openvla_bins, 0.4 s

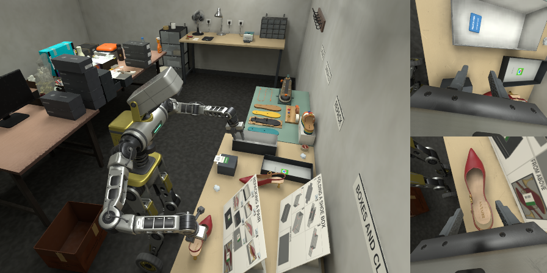R -41 444 1105, 12 55 83, 96 15 -24, 74. L 224 11 1640, 34 74 58, 87 -1 -50, 47. Base. Camera 1141, -1 -81 -59

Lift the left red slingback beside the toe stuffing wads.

132 151 163 128 127 128 172 128 128 128 128 128 128 110 128 128 128
